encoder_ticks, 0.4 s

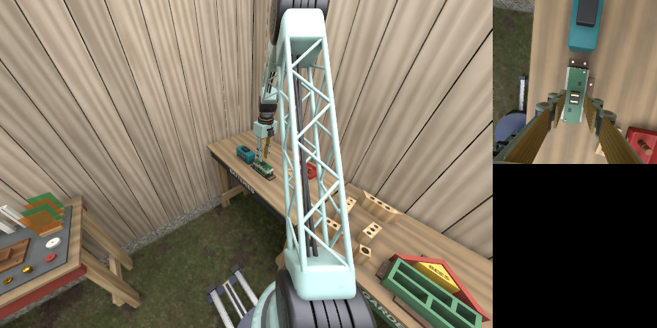R joints 36 41 97 0 42 -36, 687 -470 129, 0 0 -100, 0 -100 0, 40. Torso joints 156. Base. Camera 49 157 740, 63 -48 -60, -61 -79 0
2453,2513,3154,2050,2524,1643,40,156,0,0,2048

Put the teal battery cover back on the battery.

2416,2557,3022,2047,2612,1683,80,156,0,0,2048
